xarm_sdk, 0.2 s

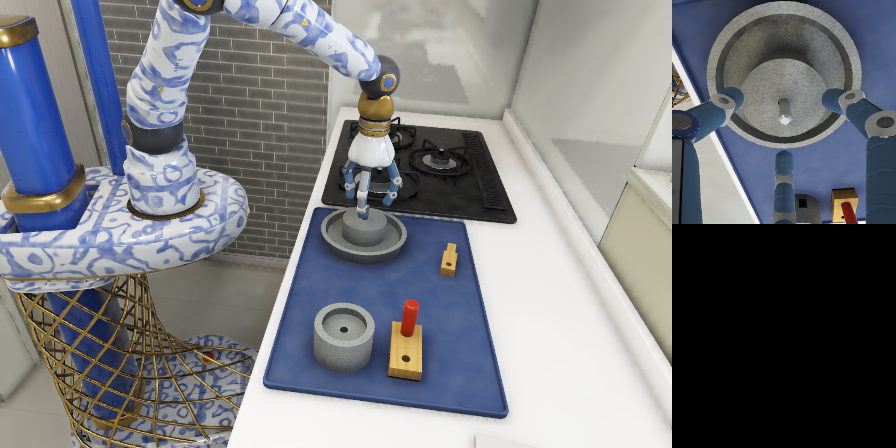R 478 -102 962, 0 0 -100, 57 -82 0, 74, tips 0 -46 151, 38 22 150, -38 22 150. Base. Camera 259 -889 1429, 16 82 -55, 99 -16 5
arm.set_servo_cartesian([477.8, -101.8, 961.9, -179.9, 0.0, 34.9])
arm.set_gripper_position(440)
arm.move_thumb(0.0, -46.3, 150.7)
arm.move_index(38.1, 22.2, 150.3)
arm.move_middle(-37.9, 22.3, 150.4)
base.move(0.0, 0.0, 0.0)

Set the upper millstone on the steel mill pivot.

arm.set_servo_cartesian([477.7, -102.2, 963.5, -179.9, 0.0, 34.9])
arm.set_gripper_position(684)
arm.move_thumb(0.0, -66.3, 146.8)
arm.move_index(57.6, 32.7, 146.6)
arm.move_middle(-56.9, 33.3, 146.4)
